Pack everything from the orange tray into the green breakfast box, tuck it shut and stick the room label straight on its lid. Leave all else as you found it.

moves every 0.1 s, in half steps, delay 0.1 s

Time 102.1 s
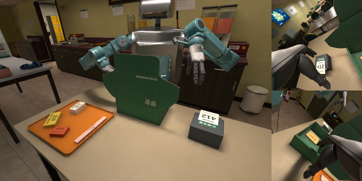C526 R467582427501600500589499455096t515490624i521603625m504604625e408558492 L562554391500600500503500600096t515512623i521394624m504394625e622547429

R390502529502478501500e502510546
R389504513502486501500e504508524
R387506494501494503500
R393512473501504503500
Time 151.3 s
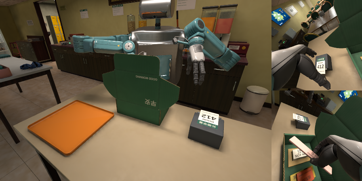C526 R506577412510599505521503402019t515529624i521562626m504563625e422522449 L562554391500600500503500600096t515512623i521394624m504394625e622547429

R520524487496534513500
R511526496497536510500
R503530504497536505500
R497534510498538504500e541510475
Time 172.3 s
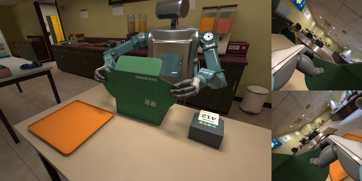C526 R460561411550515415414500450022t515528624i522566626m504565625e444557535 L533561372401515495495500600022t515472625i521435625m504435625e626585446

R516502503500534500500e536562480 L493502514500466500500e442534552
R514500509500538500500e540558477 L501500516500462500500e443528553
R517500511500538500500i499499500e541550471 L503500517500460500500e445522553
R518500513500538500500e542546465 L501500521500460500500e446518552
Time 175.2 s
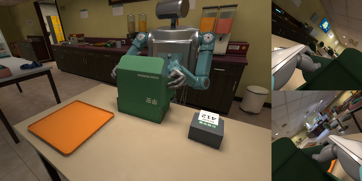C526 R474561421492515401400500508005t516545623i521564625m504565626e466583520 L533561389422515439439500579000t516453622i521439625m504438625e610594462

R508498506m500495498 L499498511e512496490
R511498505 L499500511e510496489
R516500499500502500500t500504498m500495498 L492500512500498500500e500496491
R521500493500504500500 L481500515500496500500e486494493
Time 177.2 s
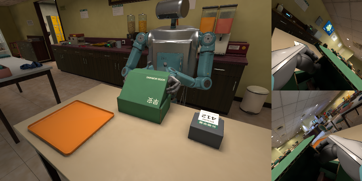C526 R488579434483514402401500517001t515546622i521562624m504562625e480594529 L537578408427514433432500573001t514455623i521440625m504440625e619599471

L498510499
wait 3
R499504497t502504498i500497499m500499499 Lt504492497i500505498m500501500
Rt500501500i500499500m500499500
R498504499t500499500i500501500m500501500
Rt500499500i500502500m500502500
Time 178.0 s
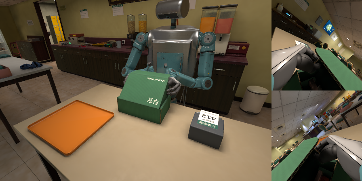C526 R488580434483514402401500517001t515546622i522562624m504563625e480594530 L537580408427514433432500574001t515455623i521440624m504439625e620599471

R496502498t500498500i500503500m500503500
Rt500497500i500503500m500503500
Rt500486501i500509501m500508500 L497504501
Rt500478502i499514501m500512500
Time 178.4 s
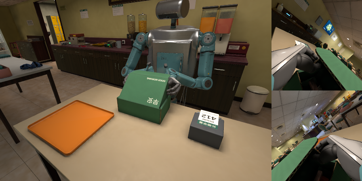C526 R488580434484515402401500517007t515544622i522566624m504566625e479594531 L537580408427514433432500574001t515455623i522440624m504439625e620599471

R500500500t500475502i499518501m500515500 Lt503492497
R503500504t500477501i500518500m500516500
R512496526t500479500i500518500m500517500
R518490549t500483500i500513500m500513500e517512539
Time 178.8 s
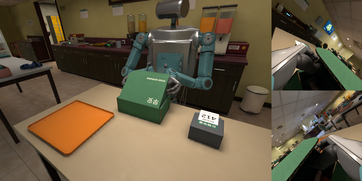C526 R488580435484515402401500517052t515517625i521585626m504583625e479594531 L537580408427514433432500574000t515455622i522440624m504439625e621599471

R500482560i500506500m500506500e501506552
R471474555i500500499m500501500
R446472543i500497500
R438472528i500496500
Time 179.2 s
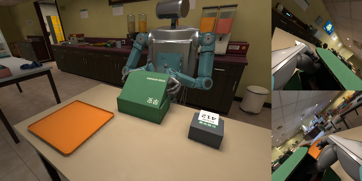C526 R488577445484515402401500516080t515501625i521597626m504594626e479595540 L537580408427514433432500574000t515455622i522440624m504439625e621599472

R458482513
R483492503
hold
hold
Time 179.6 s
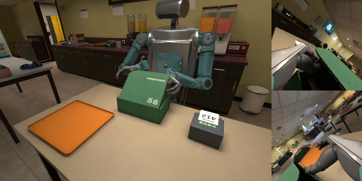C526 R480573449484515402401500516078t515500625i521593626m504594626e472591545 L537580408427514433432500574000t515455622i522440624m504439625e621599472

hold
Lt504492497i499506499
R500502500
R497504501
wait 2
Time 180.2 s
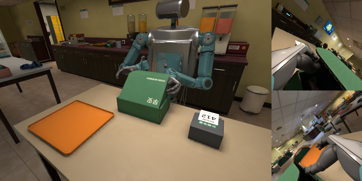C526 R479573449484515402401500517078t515500625i521593626m504594626e472591545 L537580408427514433432500574000t516455623i522440625m504439625e621599472

R498500499
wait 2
R481502484509494504500e471480495
R463502471517486506500
R451500463523480507500
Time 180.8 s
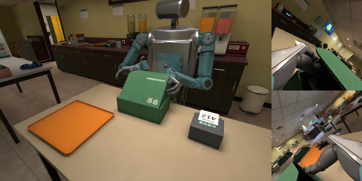C526 R478573448485517403401499515078t515500625i521593626m504594626e470589545 L537580408427514433432500574000t516455623i522440625m504439625e621599472

R454498462527478509500
R463490466529478510500
R473484473529478510500
R485478481529478510500
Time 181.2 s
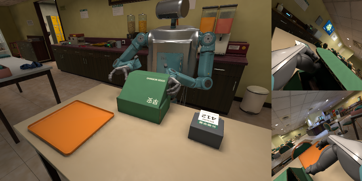C526 R469573441498534406400491500078t515500625i521593626m504594626e458579544 L537580408427514433432500574000t516455623i522440625m504439625e621599472

R494476486529478510500
R503472490529476510500e465450481
R508470493529476510500e467450477
R513468495529478510500e474454472
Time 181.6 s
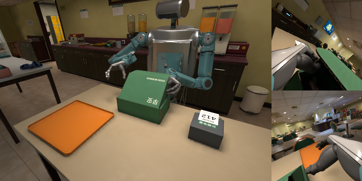C526 R468569438509553415403487481078t515500625i521593626m504594626e450570541 L537580408427514433432500574000t516455623i522440625m504439625e621599472

R517466497529478510500e481460466
R522464500529476510500 Lt504491496
R527464500529476510500
R530466499529478510500
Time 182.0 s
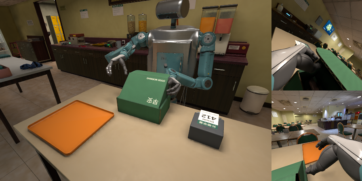C526 R472562438517570430408486463078t515500625i521593626m504594626e446561535 L537580408427514433432500574000t516455623i522440625m504439625e620599472

R533468496529478510500
R539472492530476508500
R545474491530476508500
R552478485529478510500e518464418
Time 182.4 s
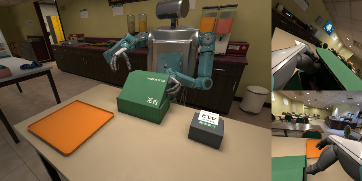C526 R479556438522584450417489445078t515500625i521593626m504594626e445555522 L537580408427514433432500574000t516455622i522440625m504439625e620599472

R561482479528478511500e519446416
R577492469529476510500e524432414
R590500461529476510500e534424412
R599504457529478510500e548420410
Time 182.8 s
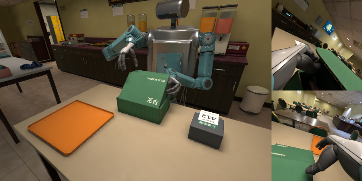C526 R492553434522593472428497431078t515500625i521593626m504594626e449545505 L537580408427514433432500574000t516455622i522440625m504439625e620600472

R604506455529478510500e560418413
R604508455527478509500e570418421
R604508455527478509500e580422428
R602508454527478509500e593440432
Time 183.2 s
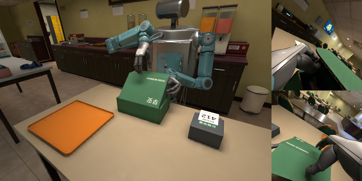C526 R513554426518598496440508421078t515500625i521593626m504594626e462528486 L537580408427514433432500574000t516455622i522440625m504439625e620599472

R599512457525478508500e597452443
R573526469518484504500e575476461
R543536481510492503500
R518530491504496500500
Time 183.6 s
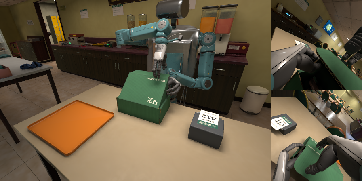C526 R533558419511598516451520415078t515500625i521593626m504594626e480518474 L537580408427514433432500574000t516455622i521440625m504439625e620599472

R507516495
hold
hold
R498500499500500500500
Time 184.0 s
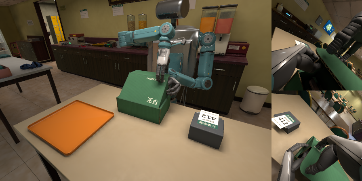C526 R535562417511598519452521415078t515500625i521593626m504594626e483520473 L537580408427515433432500574000t516455622i521440625m504439625e620599472

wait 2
L499502497t502495498i499503499m500501500
L501502498t500499500i500501500m500501500
L502502496t500501500i500499500m500499500
Lt500501500i500498500m500498500
Lt500502500i500497500m500497500
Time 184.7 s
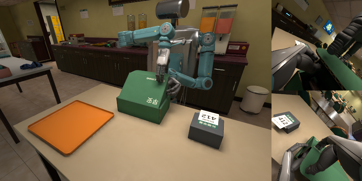C526 R535562417510598519452521415078t515500625i521593626m504594626e483520473 L537580408427515433433500574002t516456623i522439625m504439625e621599471

Lt500502500i500497500m500496500
Lt500515500i500491500m500491500
Lt500521501i500486500m500487500
Lt499524501i500483500m500484500
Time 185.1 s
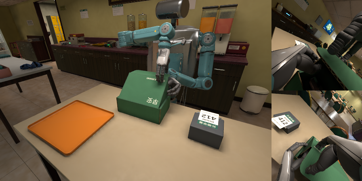C526 R535562417510598519452521415078t515500625i521593626m504594626e483520473 L537580407427515433433500574012t516461623i521434625m504433625e621599471

L505500504t499522501i500482500m500483500
L516496526t500520500i500482500m500482500
L532490544t500519500i500483500m500482500
L549482533t500518500i499486500m500483500e542502514
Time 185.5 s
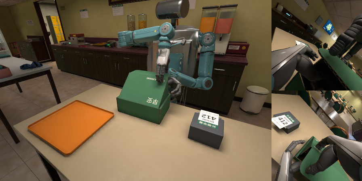C526 R535562417510598519452521415078t515500625i521593626m504594626e483519473 L539580409427515433433500574063t515490624i522412625m504412625e622600473

L563472504t500514499m500488500e555496496
L564464473498506495500t500508499i500494499m500494500e567484472
L559458457496516489500i500498500m500499500e576474453
L542456458494524486500m500501500e577464442
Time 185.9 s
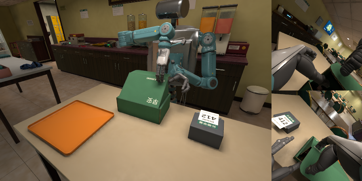C526 R535562417510598519452521415078t515500625i521593626m504594626e483519473 L550575411426516435434501575096t515509624i521396625m504395625e633599472

L526458468493530483500
L515460478494532481500
L511464481494532479500
L507470481494532479500
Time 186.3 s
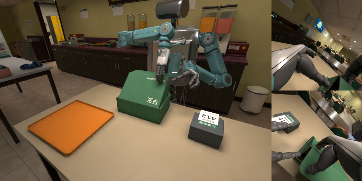C526 R535562417510598519452521415078t515500625i521593626m504594626e483519473 L556566405417523450451511586096t515510624i521398625m504395625e648590460

L503476479492532480500
Rm501499500 L497484479492532480500e554430457
L493492479494532481500
L485506477494534479500
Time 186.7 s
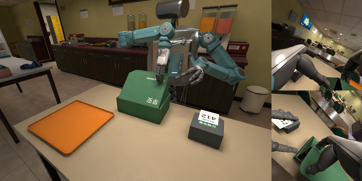C526 R535562417510598519452521415078t515500625i521593626m504594626e483519473 L557561402411533468474522594096t515510624i521398625m504395625e660577451

L476520477494534479500
L468532474494532479500
L464540474494532481500
Rm500499500 L461542474494532481500
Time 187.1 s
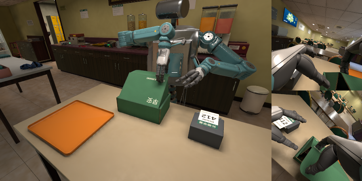C526 R535562417510598518452521415078t515500625i521593626m504594626e483519473 L552565397412545488501528596096t515510624i521398625m504395625e664567444

Rm500499499 L461544474494532479500
L459544475494534479500
L459542475494534481500
L459542475492532480500
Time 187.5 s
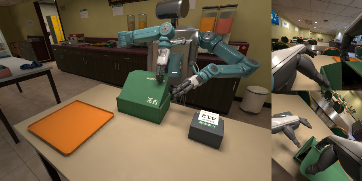C526 R535562417510598519452521415078t515500625i521593626m504593625e483519473 L544575393418557506528530591096t515510624i521398625m504395625e659559436

Rm500501501 L460542478494532479500
L469532482495526482500
L479520483495520487500
L486518489495518487500
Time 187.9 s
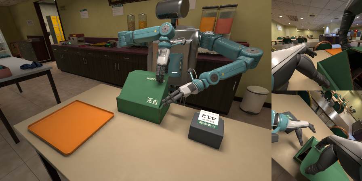C526 R535562417510598519452521415078t515500625i521593626m504594625e483519473 L536583389429568520551529581096t515510624i521398625m504395625e648542425

L488516483494520486500e410392479
L487518480494526481500e398412490
L486518484494532479500e396442498
L483518485493534477500e403476502
